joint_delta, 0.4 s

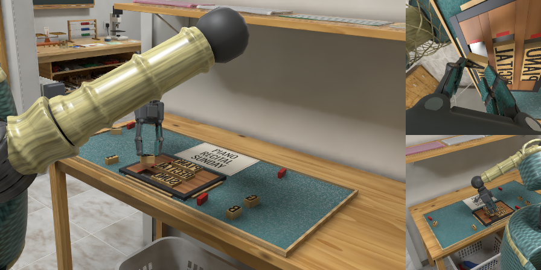R joints 122 26 60 114 -56 -90 11, 565 -70 103, -29 -33 -90, 87 -48 -10, 41. Torso joints 502. Camera -206 -1054 601, 67 66 -34, 71 -70 4

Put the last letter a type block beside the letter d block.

R493511515553380474272490
